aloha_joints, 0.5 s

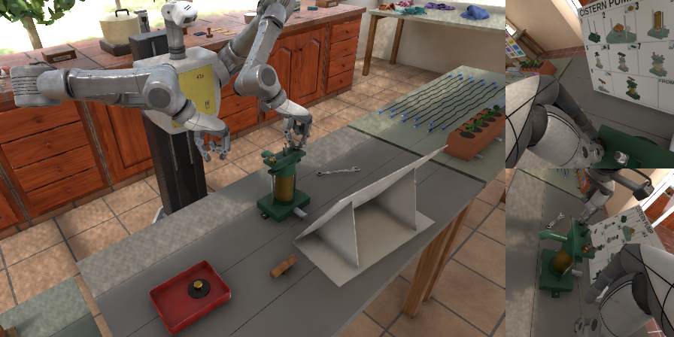R joints 107 82 -86 114 120 -54 -8, 596 -226 265, 0 0 -100, 51 86 0, 11, tips 15 31 134, 16 70 135, 7 47 80, -11 43 71. L joints 132 30 -118 98 104 -78 131, 659 38 224, 0 1 -100, -62 -78 -1, 1, tips 16 -37 134, 18 -61 136, 7 -47 75, -11 -44 66. Torso joints 595. Base. Camera 1269 -652 765, -63 53 -57, 65 76 -3
[2.296, 0.521, -2.051, 1.719, 1.809, -1.362, 2.287, 0.01, 0.016, -0.037, 0.134, 0.018, -0.061, 0.136, 0.007, -0.047, 0.075, -0.011, -0.044, 0.066, 1.859, 1.423, -1.508, 1.988, 2.087, -0.935, -0.139, 0.10, 0.015, 0.031, 0.134, 0.016, 0.070, 0.135, 0.007, 0.047, 0.080, -0.011, 0.043, 0.071, 0.595, 0.000, 0.000, 0.000]

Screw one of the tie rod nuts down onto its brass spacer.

[2.213, 0.845, -2.029, 1.989, 1.358, -0.818, 1.543, 0.00, 0.017, -0.051, 0.130, 0.020, -0.047, 0.131, 0.007, -0.047, 0.069, -0.011, -0.045, 0.061, 1.859, 1.425, -1.507, 1.989, 2.087, -0.936, -0.141, 0.11, 0.015, 0.031, 0.134, 0.016, 0.070, 0.135, 0.007, 0.047, 0.081, -0.011, 0.043, 0.071, 0.595, 0.000, 0.000, 0.000]
